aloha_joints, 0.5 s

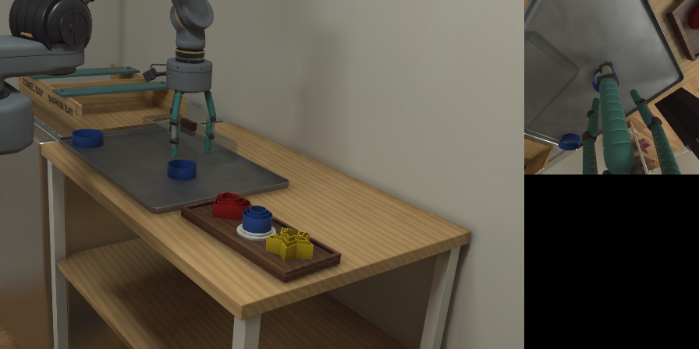R joints -4 -16 45 105 -9 35 11, 566 138 930, -1 -1 -100, 0 -100 1, 83. Torso joints 853. Camera -185 -1093 1397, 59 74 -34, 80 -60 8
[-0.075, -0.274, 0.783, 1.835, -0.165, 0.618, 0.197, 0.64, 0.853]

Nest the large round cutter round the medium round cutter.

[-0.100, -0.277, 0.852, 1.796, -0.149, 0.578, 0.227, 0.65, 0.853]
